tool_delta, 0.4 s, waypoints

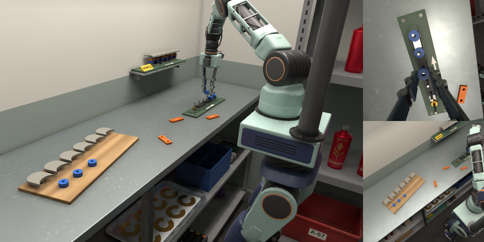R 160 441 1516, 0 100 0, 86 0 -51, 27. Base. Camera 531, 2 38 92, 100 -6 0

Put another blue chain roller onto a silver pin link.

R501499508500500500490 B500500500
